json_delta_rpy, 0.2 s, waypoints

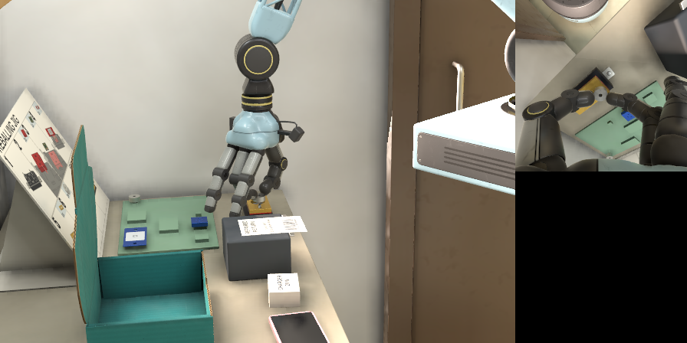R 504 296 65, -1 3 -100, -19 98 3, 17, tips 0 -23 157, 30 110 168, 0 18 160, -30 111 167. Camera -705 1350 642, 72 -62 -31, -66 -75 -3

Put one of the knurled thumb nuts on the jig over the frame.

{"arm": {"position": {"x": 0.7, "y": -0.4, "z": -3.1}, "grip": 0.02, "thumb": {"thumb_x": 0.0, "thumb_y": 1.2, "thumb_z": -0.6}, "index": {"index_x": 0.0, "index_y": -0.1, "index_z": 0.1}, "middle": {"middle_x": 0.0, "middle_y": -2.9, "middle_z": -1.2}, "ring": {"ring_x": 0.0, "ring_y": 0.8, "ring_z": 0.0}}}
